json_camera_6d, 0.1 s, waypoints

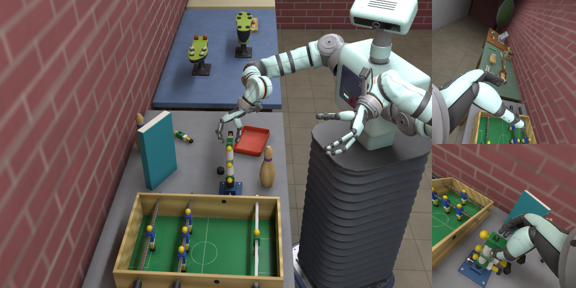R 47 -16 1576, 0 96 28, -100 -2 8, 35, tips 13 15 105, 20 62 106, 5 63 105. L 261 -28 1102, -95 23 19, -7 -80 59, 81, tips 13 10 103, 18 -89 104, 3 -89 105. Base. Camera 1185, -3 -80 -60
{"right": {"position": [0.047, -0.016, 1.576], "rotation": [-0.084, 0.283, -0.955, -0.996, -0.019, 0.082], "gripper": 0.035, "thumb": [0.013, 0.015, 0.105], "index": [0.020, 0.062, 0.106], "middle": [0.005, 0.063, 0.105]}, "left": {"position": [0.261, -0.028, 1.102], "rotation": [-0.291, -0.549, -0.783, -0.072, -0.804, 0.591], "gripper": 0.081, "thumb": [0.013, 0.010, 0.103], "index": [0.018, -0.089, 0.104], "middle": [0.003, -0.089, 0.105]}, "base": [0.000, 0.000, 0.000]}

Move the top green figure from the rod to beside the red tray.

{"right": {"position": [0.047, -0.005, 1.574], "rotation": [-0.083, 0.282, -0.956, -0.997, -0.020, 0.081], "gripper": 0.018, "thumb": [0.012, 0.024, 0.105], "index": [0.020, 0.056, 0.106], "middle": [0.005, 0.054, 0.105]}, "left": {"position": [0.261, -0.028, 1.102], "rotation": [-0.292, -0.545, -0.786, -0.072, -0.807, 0.587], "gripper": 0.081, "thumb": [0.013, 0.010, 0.103], "index": [0.018, -0.089, 0.104], "middle": [0.003, -0.089, 0.105]}, "base": [0.000, 0.000, 0.001]}
